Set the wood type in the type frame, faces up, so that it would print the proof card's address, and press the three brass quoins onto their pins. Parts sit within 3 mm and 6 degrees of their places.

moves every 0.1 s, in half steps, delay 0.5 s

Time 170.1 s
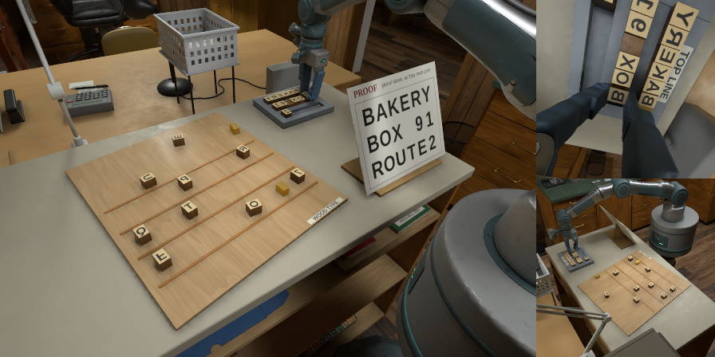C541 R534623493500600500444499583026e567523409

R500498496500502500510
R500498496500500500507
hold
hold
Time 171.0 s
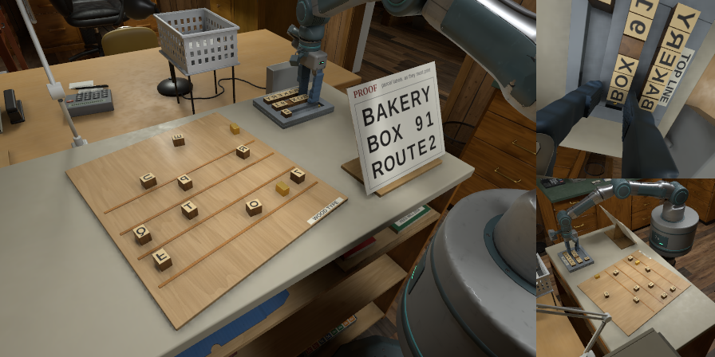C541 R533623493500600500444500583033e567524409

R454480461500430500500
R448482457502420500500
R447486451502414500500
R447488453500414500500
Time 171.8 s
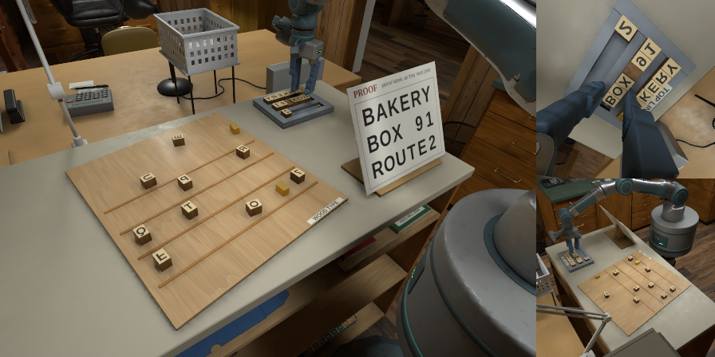C541 R523614486500600501411499545033e562514403

R447494453500414500500
R447494453500414500500
R447496453500414500500
R446498455500414500500
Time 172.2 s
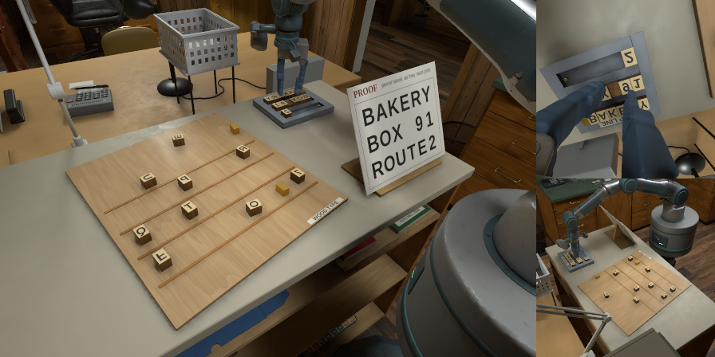C541 R512613477500600501401500486033e556511399

R447498453500412500500
R445496453500412500500
R447496453500414500500
R446498455500414500500
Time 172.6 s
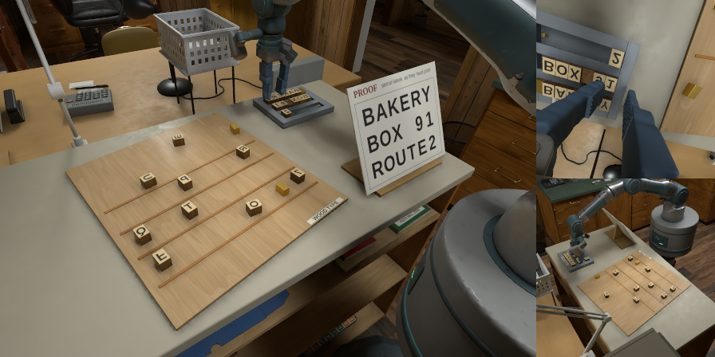C541 R501612468500600500427500431033e550509394

R446500455500414500500
R446500455500414500500
R446500455500414500500
R446500455500414500500
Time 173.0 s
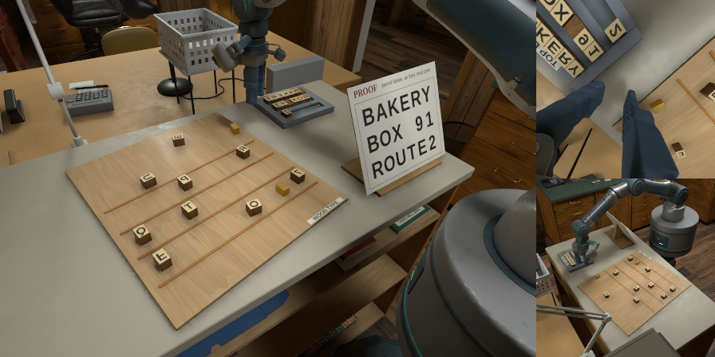C541 R489612459500600501480501402033e544509390

R447502453500414500500
R446502455500414500500
R446502455500414500500
R446502455500412500500
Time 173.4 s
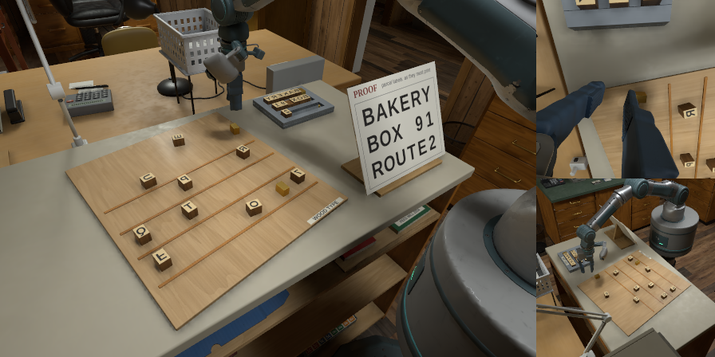C541 R478613451500600501540500408033e539511385

R446506455500412500500
R448508455500414500500
R452508459500422502500
R458508464500432502500
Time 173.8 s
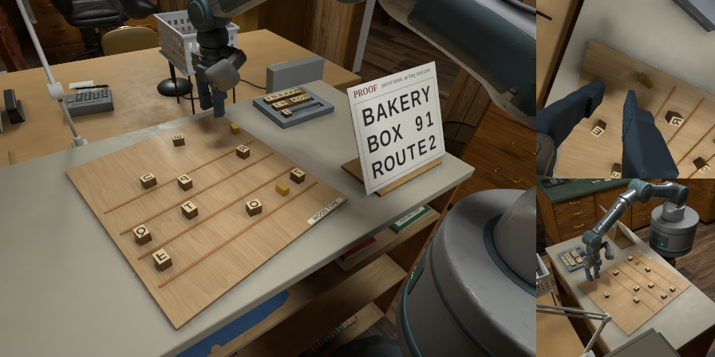C541 R467614442500600500585500447033e533515381

R468506472500448500500
R478508480500462500500
R488502490500480502500
R498500494500492502500
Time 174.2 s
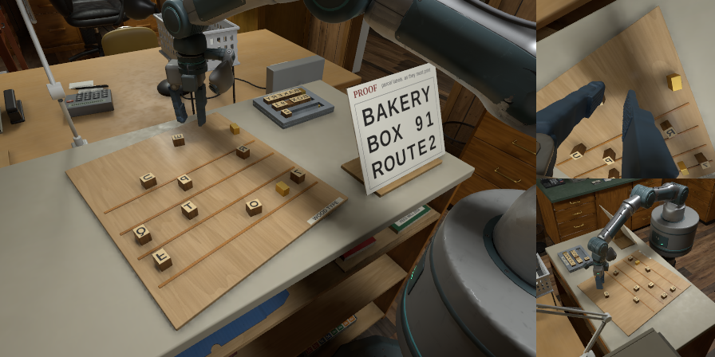C541 R456615434501600500600499506033e527520377

R504496498
hold
hold
hold
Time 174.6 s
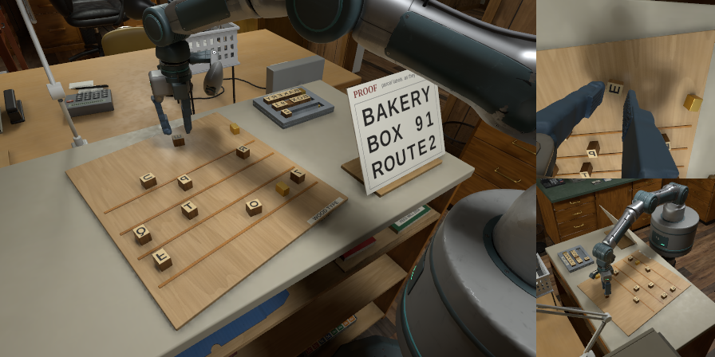C541 R449617429500600500592500539033e524525375

hold
hold
R506498502
hold
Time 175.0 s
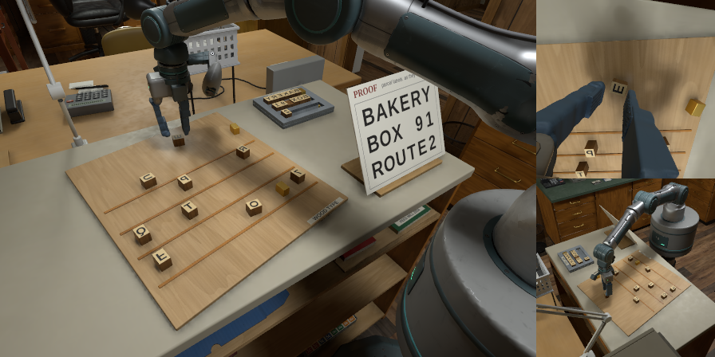C541 R449617428500600500591500541033e524524375

hold
R504496498
hold
hold
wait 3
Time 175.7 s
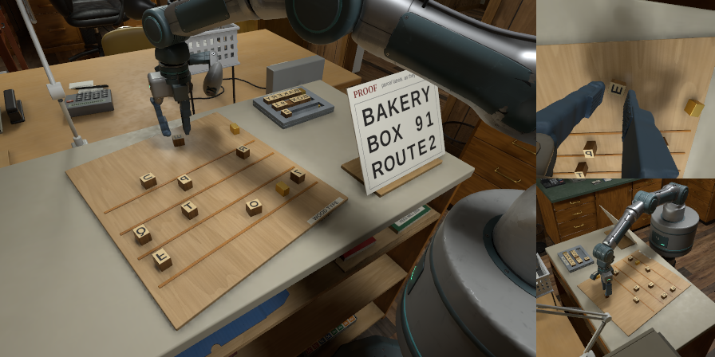C541 R449617429500600500591500540033e524524375

R504508498500502500500
R506520498500504500500
R504526496
R502522498
R500516496
R500512498
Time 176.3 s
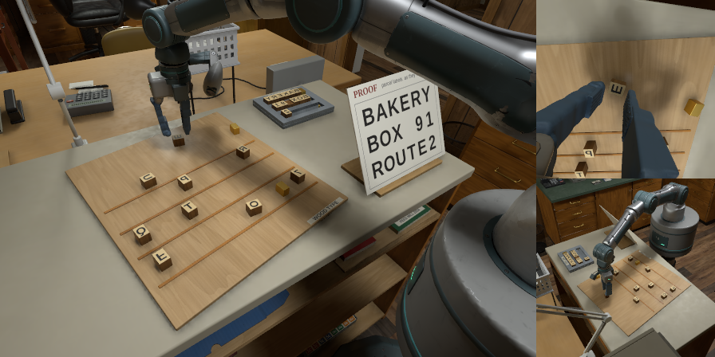C541 R449618429500600500592500540033e524524375

hold
hold
hold
R504496498500500500485
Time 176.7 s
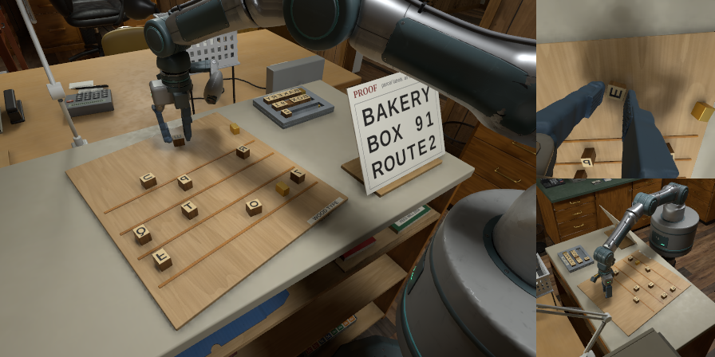C541 R449623428500600500592500539033e523527375

hold
hold
hold
hold
hold
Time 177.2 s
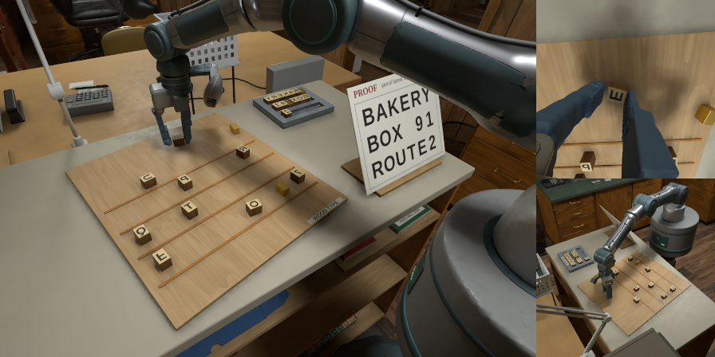C541 R449624428500600500592500539033e523528375

R502494498
R504472498
R506450500500504500500
R518448508500524500500
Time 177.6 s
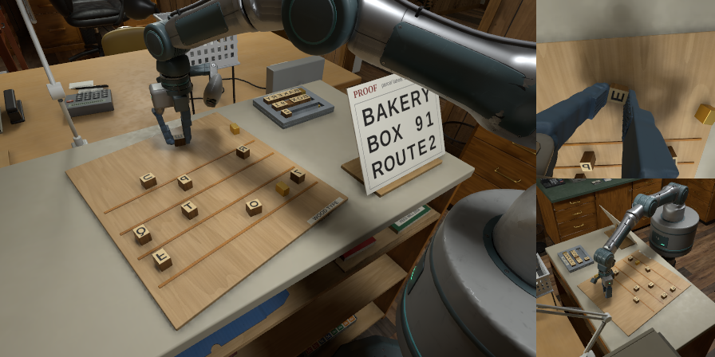C541 R449624428500600500592500539026e523528375

R532464514500548500500
R544478522498570500500
R550480527498580500500
R554486529498586500500
R552488529500586500500
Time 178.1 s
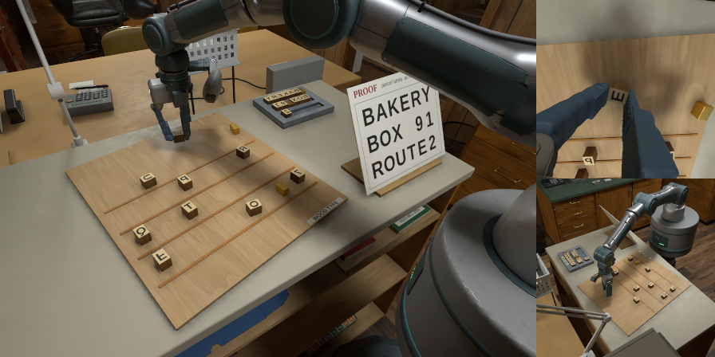C541 R449618429500600500593500537026e524523375

R552490529500588498500
R552492529500586498500
R552492529500586500500
R552492527500586500500
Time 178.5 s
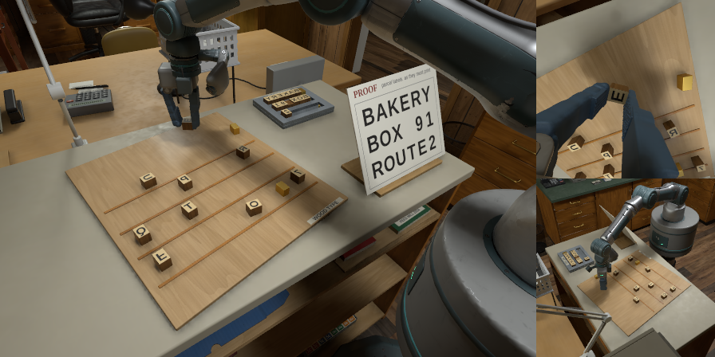C541 R458614433500600500599500488026e529515378

R552492527500588500500
R552494527500588500500
R552496529500588500500
R550494529500588500500
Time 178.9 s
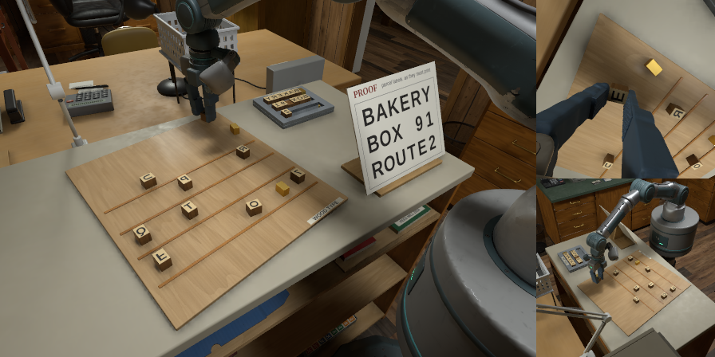C541 R468613439500600500574500433026e535510381

R552496527500586500500
R550496527500586500500
R550496527500588500500
R550496529500588500500
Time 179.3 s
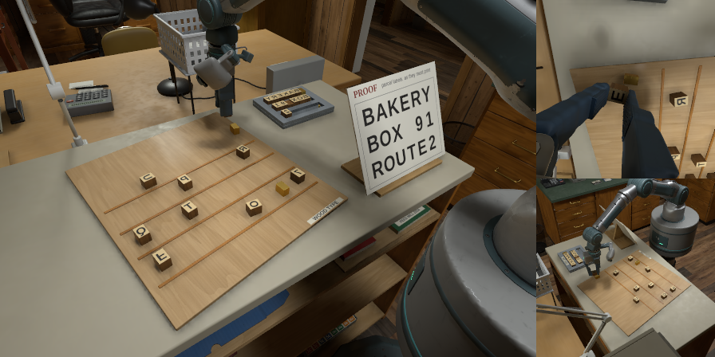C541 R478612445500600500522500402026e540506383

R552498529502586498500
R552500527500586498500
R550498527500588500500
R550498527500588500500
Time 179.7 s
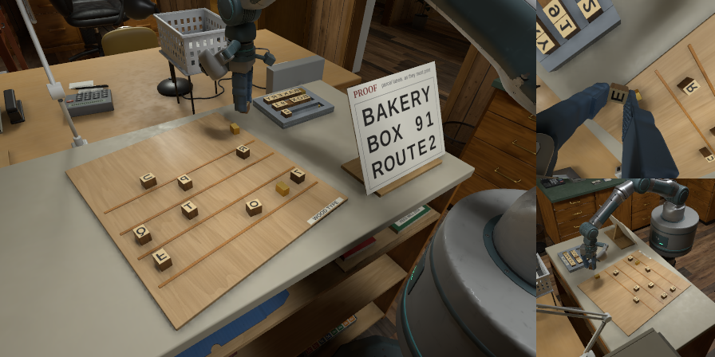C541 R488611451500600500462499408026e545503387

R550498527502588500500
R548500527502586500500
R550500527500586500500
R550500527500588498500
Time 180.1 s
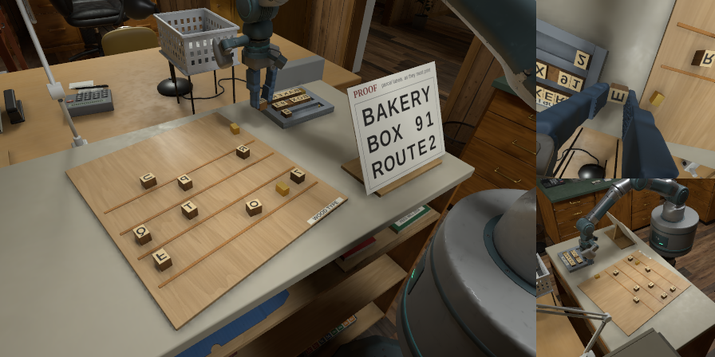C541 R498612457500600500415500447026e550502390

R550502527500588498500
R548504527500586498500
R546504525500578500500
R538506520502568500500
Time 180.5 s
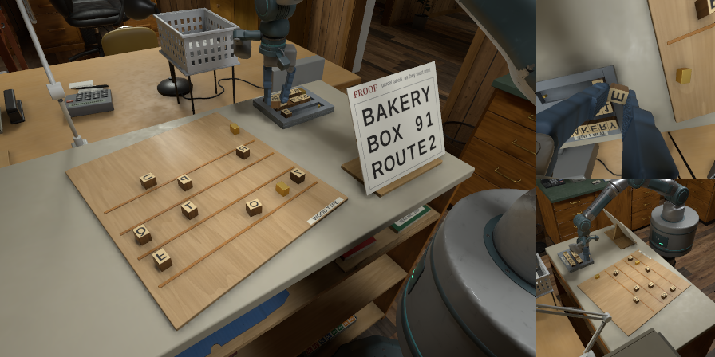C541 R508612463499600500400499506026e555501393

R526512512502548500500
R514518506500528498500
R506514502500512498500
R504504498500504500500
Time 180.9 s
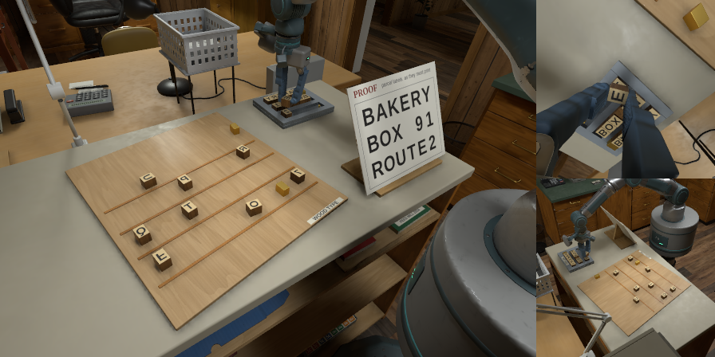C541 R518613469500600500422500562026e560502396

hold
hold
hold
hold
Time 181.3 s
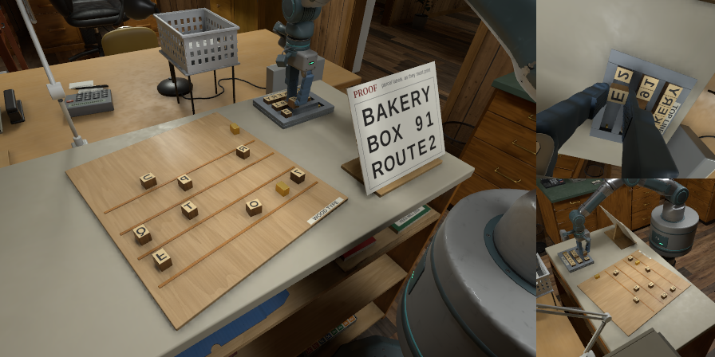C541 R522616471500600500443500582026e561504398

R500498498
R500498498500502500500
hold
hold
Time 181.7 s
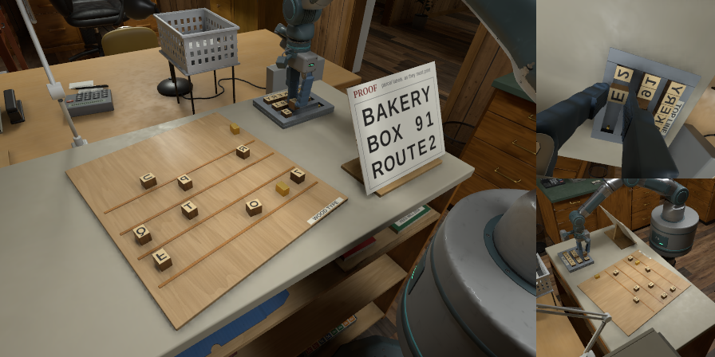C541 R523617471500600500444500583026e561503398

hold
hold
R500496496
R498496494
R496496494
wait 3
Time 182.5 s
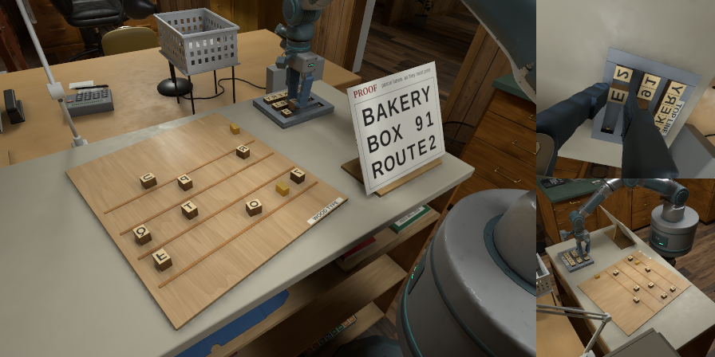C541 R523617472500600500445500583026e561503398

R500506498502500502500
R500514496504500502500
R500520496
R498518498
R498518498
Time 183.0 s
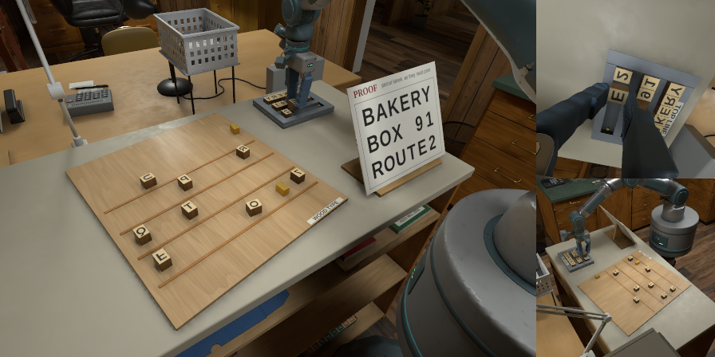C541 R522617471500600500445500583026e561503398

R498514496
R496508494
R494500494
hold
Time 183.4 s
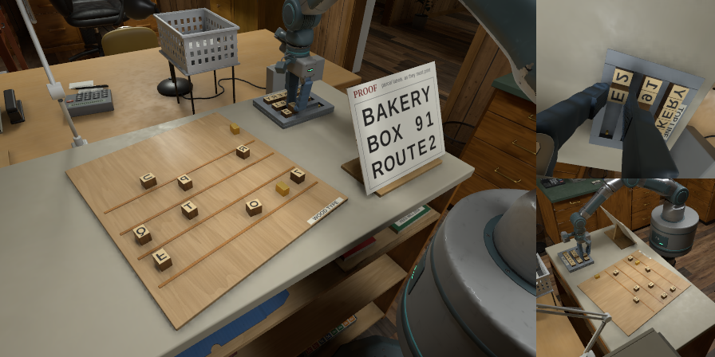C541 R522621471499600501445499583026e561505398

hold
R498498496
hold
hold
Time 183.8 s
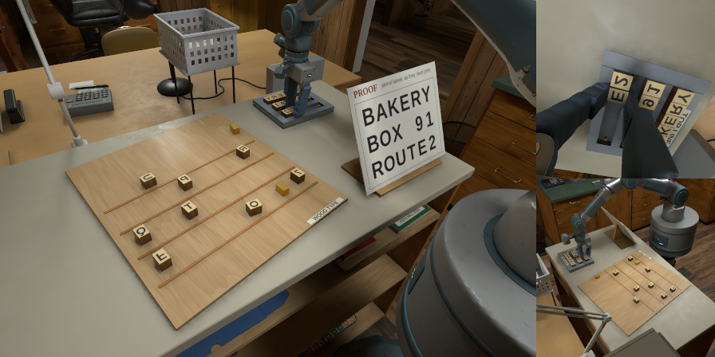C541 R521623471499600501445498583026e560506399

hold
R498496496500500500510
R498496496500500500507
hold
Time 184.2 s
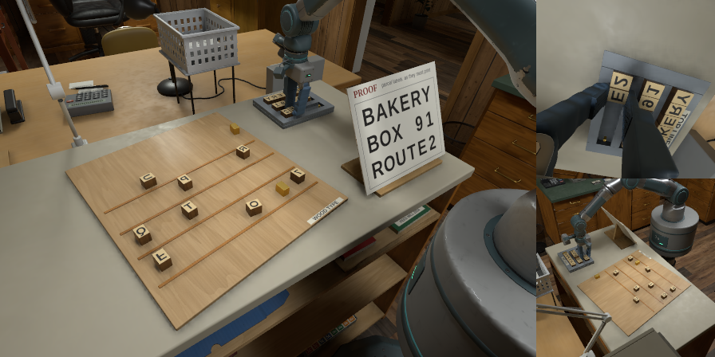C541 R521623471499600501445499583026e560506399

hold
R500486498
R500464498
R490452482
R475456452
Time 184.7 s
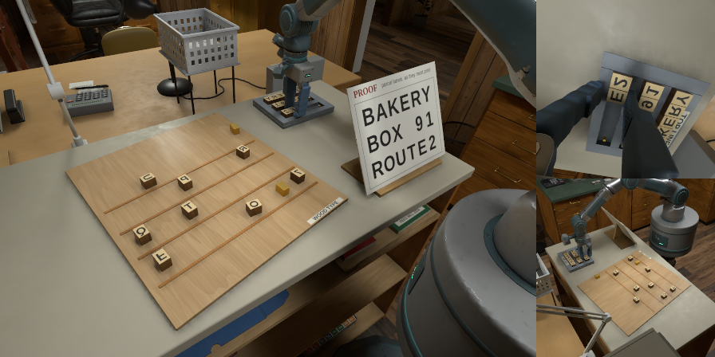C541 R521623471500600501445499583034e560506398

R457470420500498500500
R443478399500496500500
R437484387498494500500
R435488383498494500500
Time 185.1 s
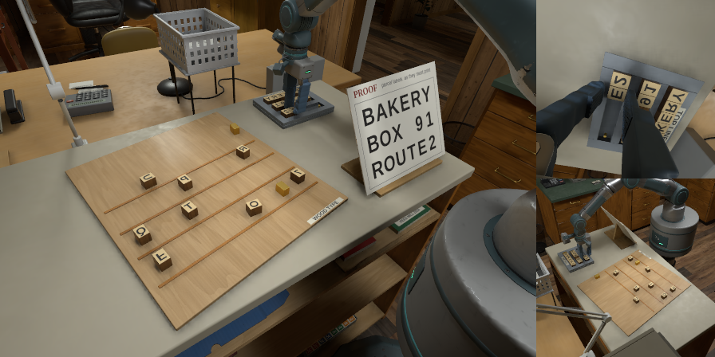C541 R520618470499600501445498583034e560502397

R435490383498494500500
R435492383498494500500
R435496383498494500500
R435498383498492500500
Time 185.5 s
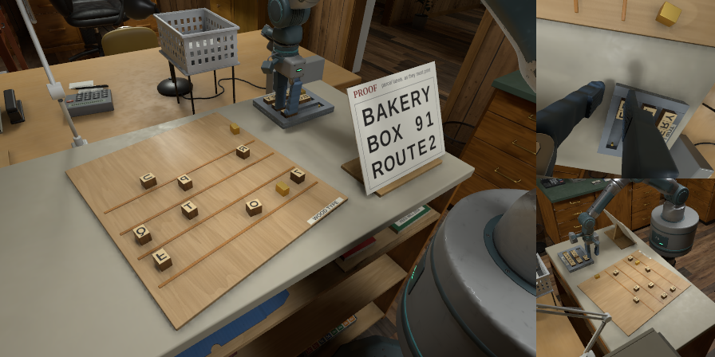C541 R509613452499600502443498582034e555493386

R437498383498492500500
R437498385498492500500
R437500385498492500500
R435504385498490500500
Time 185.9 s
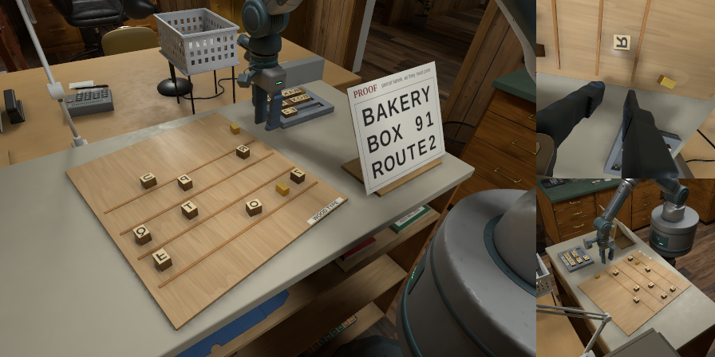C541 R496612429500600501440499580034e548486375

R435504385498490500500
R437508385498490500500
R441510391498492502500
R445512403498492502500
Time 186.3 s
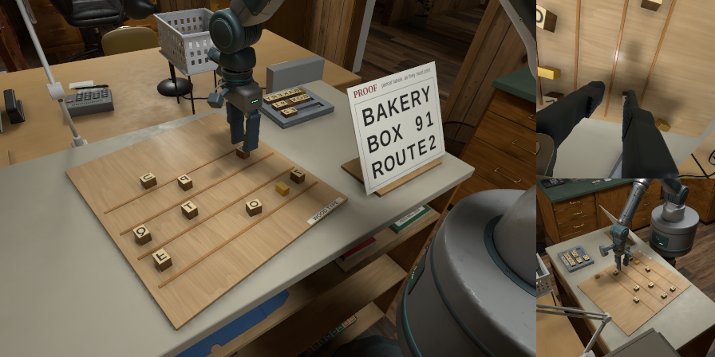C541 R483612406500600501435499576034e541484363

R455510421498494502500
R467510442
R482508464498498500500
R494502484
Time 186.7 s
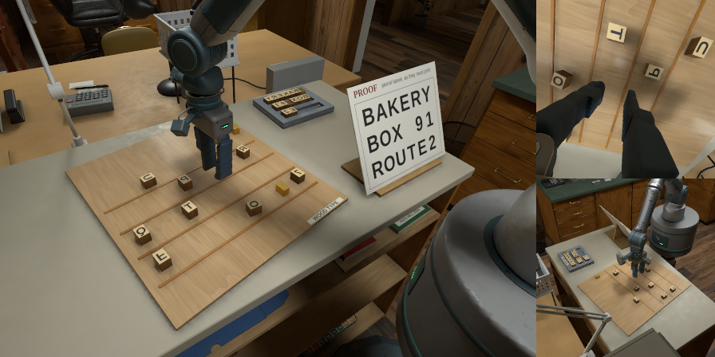C541 R469614383501600501430500572034e534485351

hold
R504496500500500502500
hold
hold
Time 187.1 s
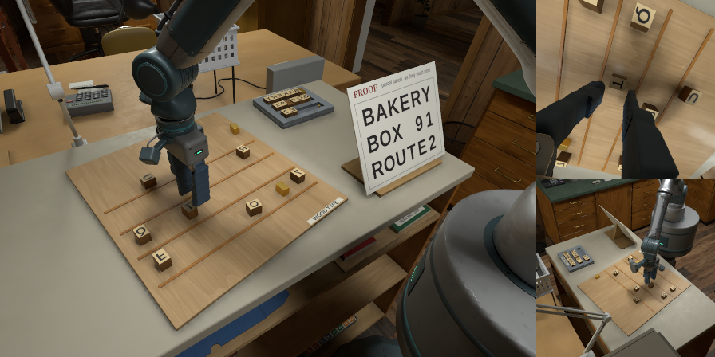C541 R461617370501600500428500570034e529488345

hold
hold
hold
R504496502
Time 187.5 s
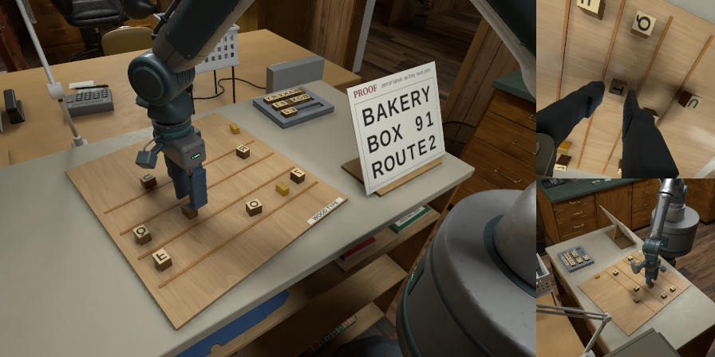C541 R461617369500600500428500569034e529488345

hold
R504498502
hold
hold
R502496500
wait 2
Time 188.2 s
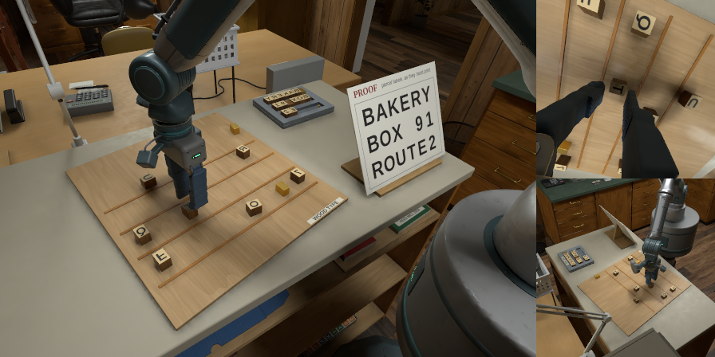C541 R461617370500600500428500569034e529488345

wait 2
R502508502
R500520502500502500500
R500526500
R502524498
R506518496
R506510498
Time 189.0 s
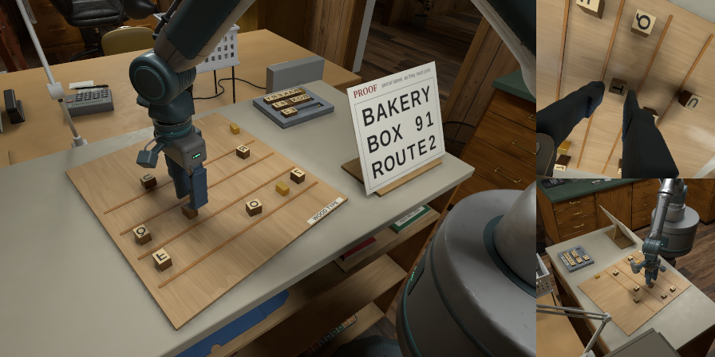C541 R461617370500600500428500569034e528488345

R504504498
hold
hold
hold
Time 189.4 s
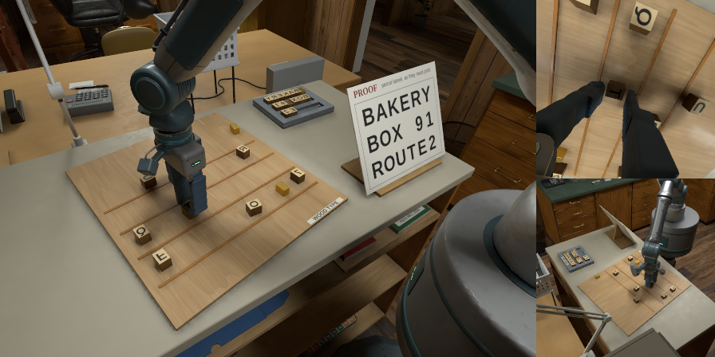C541 R461623370500600500429500570034e526491346

R504496500500500500485
hold
hold
hold
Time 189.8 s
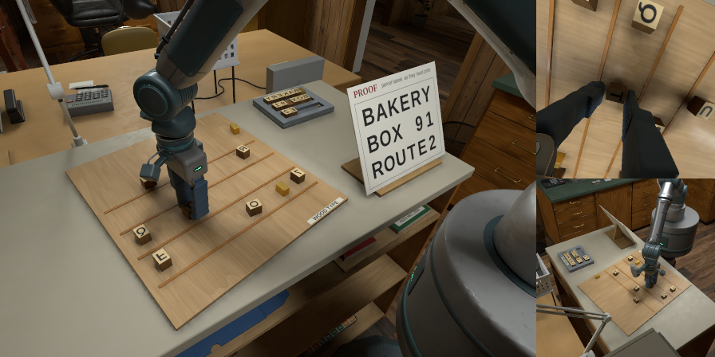C541 R461624370500600500429500570034e526492346

hold
hold
R502492500
R502472500500500500490
R506450506
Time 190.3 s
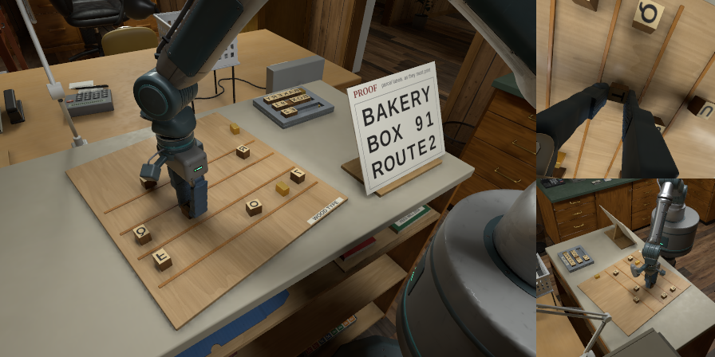C541 R462624370500600500429500570026e526491346

R522446530500502502500
R541460562500504500500
R559474595500506500500
R569480613500508500500
R575484619500510500500
